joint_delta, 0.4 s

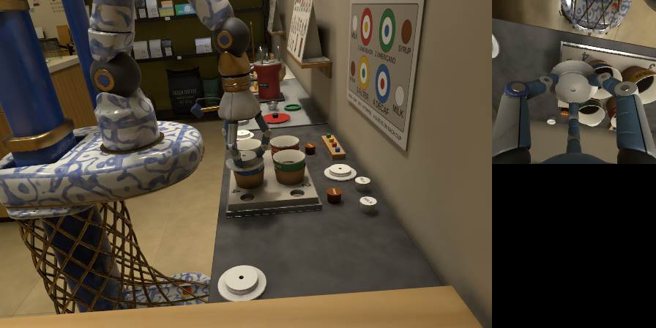R joints 11 11 -9 137 2 31 -91, 344 -102 144, 0 -1 -100, 36 93 -1, 51, tips 0 -35 147, 28 16 147, -29 16 146. Torso joints 529. Base. Camera 369 -808 453, -3 90 -43, 100 -1 -9

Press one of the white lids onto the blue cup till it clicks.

R425488534513492502615485t500510497i486493495m514492495 B500500500
